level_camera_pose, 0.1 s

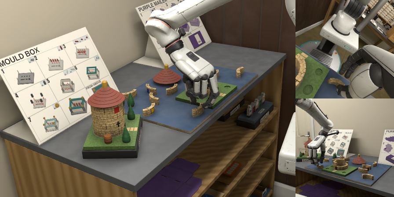R 140 647 1322, 0 100 1, 82 0 -57, 30, tips 21 41 177, 34 92 179, 9 92 178, -14 58 94, -30 55 84. Base. Camera 708, -3 43 90, 100 6 0
R535662581500600501582500443030t500500500i500500500m500500500r500500500l500500500 B500500500

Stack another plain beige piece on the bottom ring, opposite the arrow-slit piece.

R535663581500600500582500443028t501502500i500498500m500499500
